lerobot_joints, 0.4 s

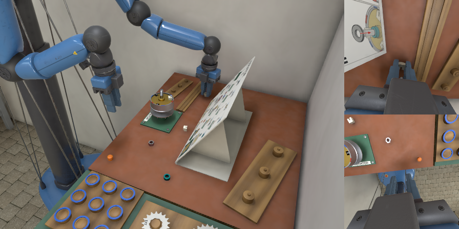R joints -7 -12 130 0 -113 11, 357 -179 175, 9 2 -100, -5 -100 -2, 24. L joints 1 28 52 0 -80 -107, 587 222 24, 0 0 -100, -96 28 0, 16. Torso joints 840. Base. Camera 752 -804 704, -24 75 -62, 95 31 1
{"right_j1.pos": -7.4, "right_j2.pos": -12.1, "right_j3.pos": 130.0, "right_j4.pos": 0.2, "right_j5.pos": -112.5, "right_j6.pos": 10.6, "right_grip.pos": 25, "left_j1.pos": 0.7, "left_j2.pos": 27.8, "left_j3.pos": 51.9, "left_j4.pos": 0.0, "left_j5.pos": -79.8, "left_j6.pos": -106.7, "left_grip.pos": 17, "t1.pos": 840.1, "forward.pos": 0.0, "left.pos": 0.0, "turn_left.pos": 0.0}

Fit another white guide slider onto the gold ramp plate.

{"right_j1.pos": -7.4, "right_j2.pos": -12.2, "right_j3.pos": 130.1, "right_j4.pos": 0.2, "right_j5.pos": -112.5, "right_j6.pos": 10.6, "right_grip.pos": 25, "left_j1.pos": -2.1, "left_j2.pos": 21.4, "left_j3.pos": 70.0, "left_j4.pos": 0.0, "left_j5.pos": -91.2, "left_j6.pos": -95.3, "left_grip.pos": 0, "t1.pos": 840.1, "forward.pos": -0.1, "left.pos": 0.0, "turn_left.pos": 0.0}
